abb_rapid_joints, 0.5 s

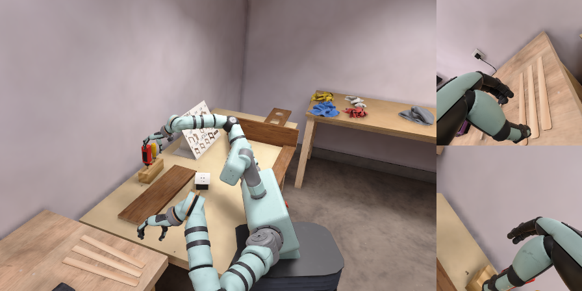R joints 3 128 26 90 115 -59 52, 631 -419 992, 18 -2 -98, 97 -18 18, 72, tips 13 -3 104, 18 81 106, 3 82 105. L joints 96 81 -26 127 113 -123 105, 538 221 1012, 26 0 -97, -97 0 -26, 48, tips 13 -9 104, 18 -70 105, 3 -70 106. Torso joints 70. Base. Camera 373 999 1787, -5 -88 -47, -100 4 4
T_ROB_R: MoveAbsJ [3.2,128.1,26.3,89.9,115.5,-58.7,52.3], vmax, fine, tool0;
T_ROB_R: g_MoveTo 72.3;
T_ROB_R: Set_thumb [12.8,-3.2,104.4];
T_ROB_R: Set_index [17.7,81.4,105.5];
T_ROB_R: Set_middle [3.4,82.0,105.4];
T_ROB_L: MoveAbsJ [95.5,80.5,-25.7,127.3,113.1,-122.7,104.8], vmax, fine, tool0;
T_ROB_L: g_MoveTo 48.4;
T_ROB_L: Set_thumb [12.8,-8.7,104.4];
T_ROB_L: Set_index [17.8,-69.7,105.4];
T_ROB_L: Set_middle [3.4,-69.9,105.6];
Set_torso [70.0];
Set_base [0.0,0.0,0.0];

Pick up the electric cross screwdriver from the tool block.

T_ROB_R: MoveAbsJ [-21.2,135.6,33.7,58.5,135.0,-54.2,27.7], vmax, fine, tool0;
T_ROB_R: g_MoveTo 71.6;
T_ROB_R: Set_thumb [12.9,-2.3,104.3];
T_ROB_R: Set_index [17.7,81.0,105.3];
T_ROB_R: Set_middle [3.3,81.8,105.4];
T_ROB_L: MoveAbsJ [95.6,80.5,-25.7,127.3,113.2,-122.7,104.8], vmax, fine, tool0;
T_ROB_L: Set_thumb [13.4,-9.1,104.6];
T_ROB_L: Set_index [17.8,-69.8,105.4];
T_ROB_L: Set_middle [3.4,-70.0,105.7];
Set_base [0.1,0.2,0.0];
